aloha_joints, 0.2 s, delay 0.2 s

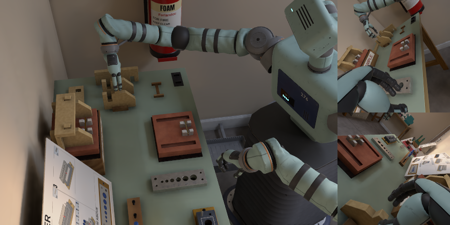R joints 64 62 -10 58 137 -127 -20, 582 -413 967, 0 0 -100, 33 94 0, 36, tips 13 15 105, 20 63 106, 5 63 105. L joints 89 73 -62 125 115 -64 21, 441 99 973, 0 0 -100, -36 93 0, 23, tips 12 -21 104, 20 -57 105, 6 -58 105. Torso joints 177. Base. Camera 920 587 1931, -33 -60 -73, -88 48 1
[1.551, 1.281, -1.086, 2.174, 2.000, -1.124, 0.365, 0.29, 0.012, -0.021, 0.104, 0.020, -0.057, 0.105, 0.006, -0.058, 0.105, 1.116, 1.083, -0.179, 1.019, 2.390, -2.210, -0.349, 0.44, 0.013, 0.015, 0.105, 0.020, 0.063, 0.106, 0.005, 0.063, 0.105, 0.177, 0.000, 0.000, 0.000]

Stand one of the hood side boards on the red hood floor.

[1.687, 1.337, -1.028, 2.204, 2.128, -1.205, 0.425, 0.29, 0.013, -0.021, 0.104, 0.020, -0.057, 0.105, 0.006, -0.058, 0.105, 1.193, 1.183, -0.192, 1.090, 2.524, -2.268, -0.230, 0.44, 0.013, 0.015, 0.105, 0.020, 0.063, 0.106, 0.005, 0.064, 0.105, 0.141, 0.000, 0.000, 0.000]
